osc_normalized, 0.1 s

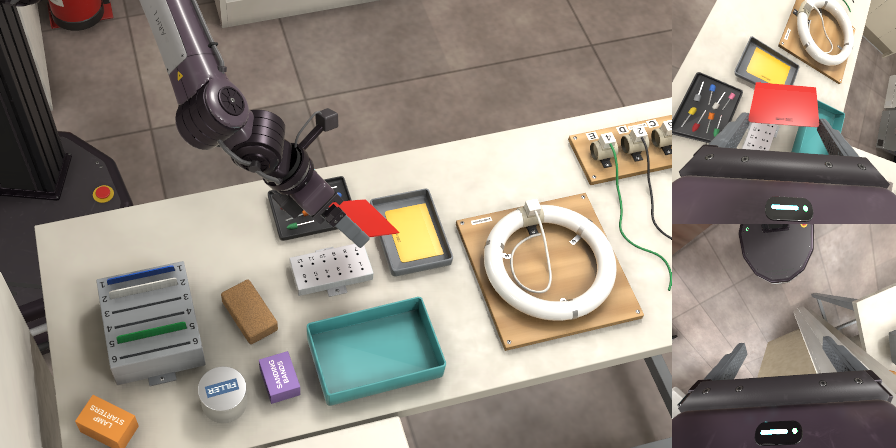R 375 18 263, 0 0 -100, 0 100 0, 110. L 396 759 141, -2 55 -84, 77 54 34, 99. Base. Camera 1220 800 1395, -54 -3 -84, -9 100 2

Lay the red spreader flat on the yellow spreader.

[0.000, 0.000, 0.000, 0.000, 0.000, 0.000, -1.00, -0.079, 0.102, -0.108, 0.010, 0.148, -0.083, -0.63, 0.000, 0.000, 0.000]
